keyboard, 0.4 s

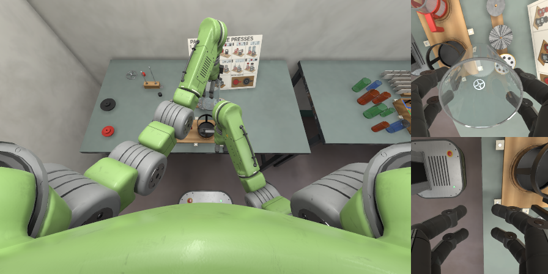R 68 691 273, 0 100 0, 1 0 100, 32, tips 18 -24 146, 18 24 147, -18 24 147, -18 -24 146. L 24 590 511, 0 100 0, 27 0 96, 80, tips 19 50 147, 18 -47 147, -18 -46 146, -18 48 147. Base. Head 0 66. Camera 852, 0 91 40, 100 0 0

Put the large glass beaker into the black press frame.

L> a6 f2 s35 i3 x15
